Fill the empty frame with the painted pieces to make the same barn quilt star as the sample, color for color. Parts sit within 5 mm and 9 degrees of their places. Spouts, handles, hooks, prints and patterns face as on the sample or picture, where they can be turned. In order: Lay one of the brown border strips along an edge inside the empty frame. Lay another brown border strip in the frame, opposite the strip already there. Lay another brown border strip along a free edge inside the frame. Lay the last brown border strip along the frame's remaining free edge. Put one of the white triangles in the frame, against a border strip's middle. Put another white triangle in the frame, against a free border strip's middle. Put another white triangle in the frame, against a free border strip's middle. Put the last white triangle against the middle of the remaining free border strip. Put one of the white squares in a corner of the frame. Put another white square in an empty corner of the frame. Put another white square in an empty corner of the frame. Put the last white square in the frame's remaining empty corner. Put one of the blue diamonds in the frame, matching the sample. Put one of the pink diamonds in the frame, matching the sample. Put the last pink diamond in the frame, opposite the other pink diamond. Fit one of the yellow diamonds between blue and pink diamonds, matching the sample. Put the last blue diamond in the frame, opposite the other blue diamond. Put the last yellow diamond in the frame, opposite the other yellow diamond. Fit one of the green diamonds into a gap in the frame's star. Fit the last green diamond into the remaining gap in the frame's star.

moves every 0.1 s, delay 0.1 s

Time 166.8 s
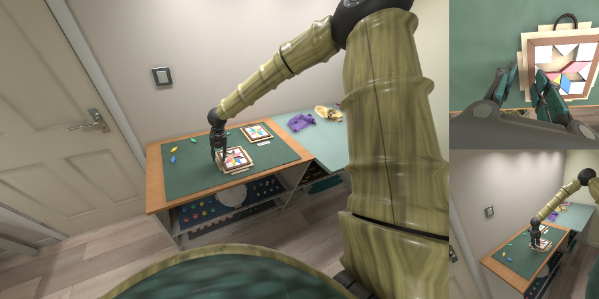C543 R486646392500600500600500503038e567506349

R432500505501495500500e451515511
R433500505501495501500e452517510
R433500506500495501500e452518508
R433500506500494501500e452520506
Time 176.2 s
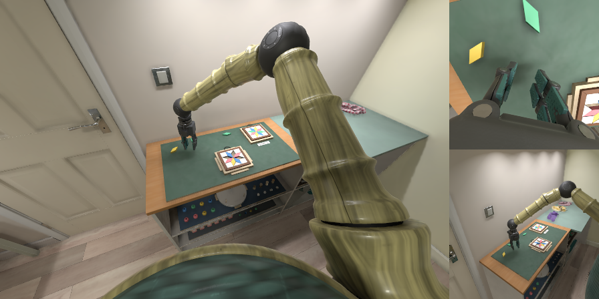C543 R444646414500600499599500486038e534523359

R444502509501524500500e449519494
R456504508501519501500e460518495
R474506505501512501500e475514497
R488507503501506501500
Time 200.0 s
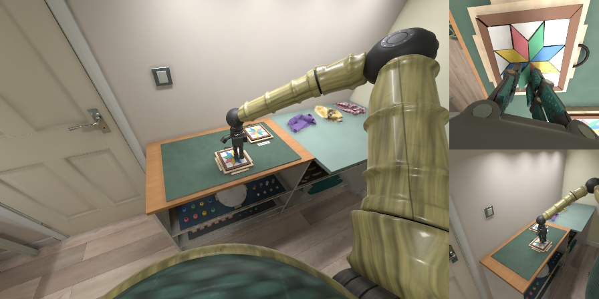C543 R517650398513599500500500600021e599525352

R502503499501500506500
R502502500500500507500
R501501500500500506500
R501501500500500504500
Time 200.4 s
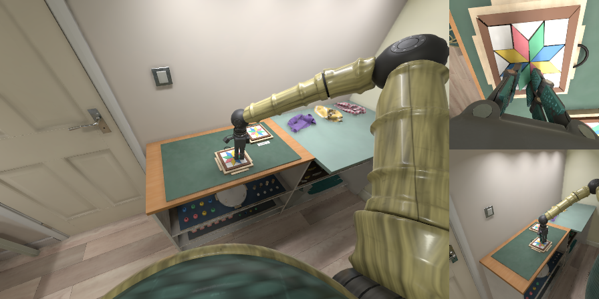C543 R517651398504600500500500600021e605527351

R501500500500500502500
R500500500500500501510
R499500499500500500505
hold
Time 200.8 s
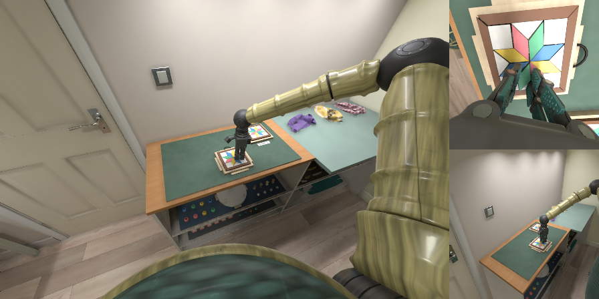C543 R518651398500600500501500600025e608529350

hold
R500499500
hold
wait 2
R500493500e503500498
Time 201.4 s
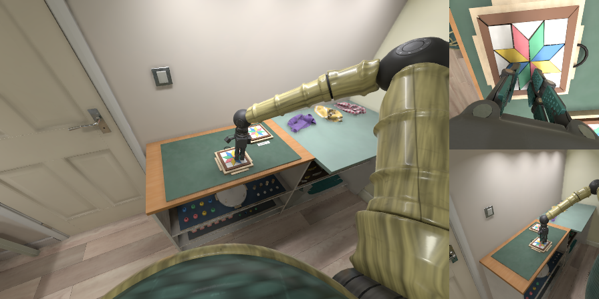C543 R518651398500600500501500600026e608529350

R500485500500500500540e505496495
R500475499500500500540e506491492
R501467498500500500540e508487489
R509462497500500500540e515485483
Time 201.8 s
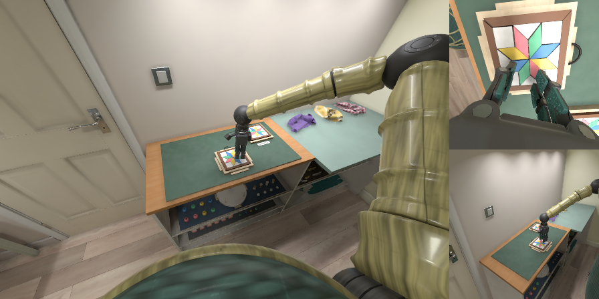C543 R518645398500600500501500600052e610527347

R521461494500500500540e524486477
R538465489e538491468
R551472485e548498462
R559483483e553506459
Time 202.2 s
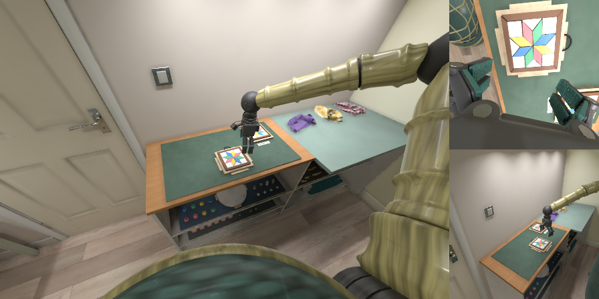C543 R527629395500600501501499600112e621521337

R561492483e552513458
R555498484499500499500e544516463
R544500487e534515470
R527501492
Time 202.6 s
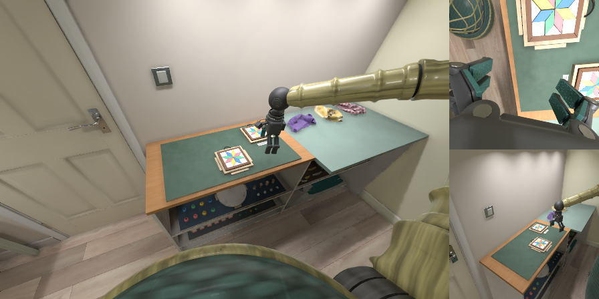C543 R552623389499600501501499600112e643526319

R513501496
R504500499
hold
hold
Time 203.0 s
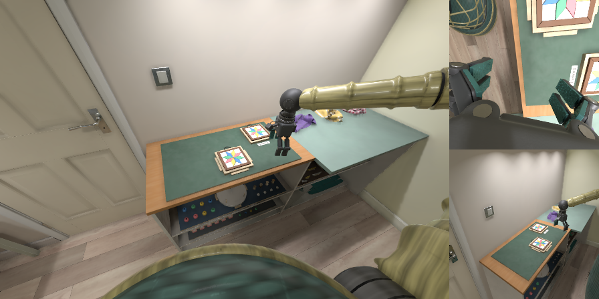C543 R560624386500600500501500600112e649529313

hold
hold
hold
hold
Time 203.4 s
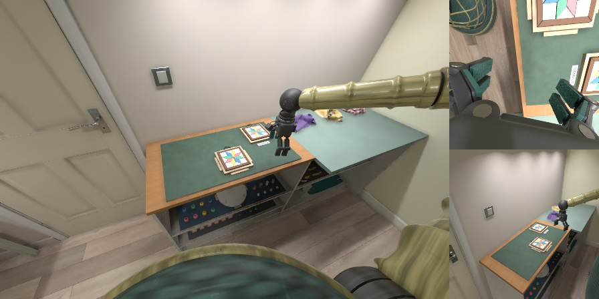C543 R560624386500600500501500600112e649529313

hold
hold
hold
hold
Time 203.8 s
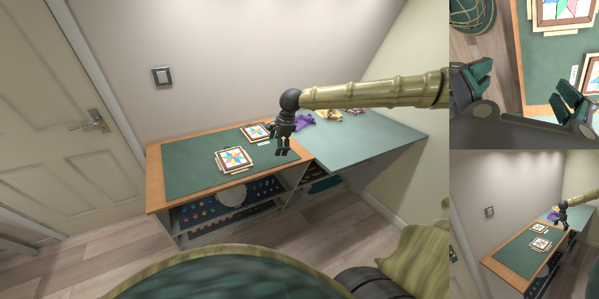C543 R560624386500600500501500600112e649529313

done
